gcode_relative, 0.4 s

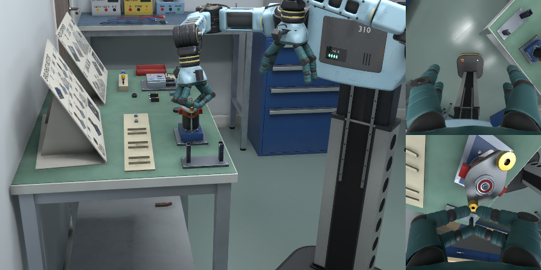R 442 -326 109, 8 24 -97, -95 31 -1, 6, tips 18 -11 108, 19 11 106, -19 6 108, -19 -6 108. L 408 -51 273, 0 0 -100, 0 -100 0, 112, tips 19 66 131, 19 -66 131, -19 -66 131, -19 66 131. Base. Camera 1591 555 657, -74 -55 -40, -60 80 2

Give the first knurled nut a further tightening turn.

T1 G91 G1 X0.3 Y0.7 Z-0.8 A0.0 B0.0 C-0.3 S0.0
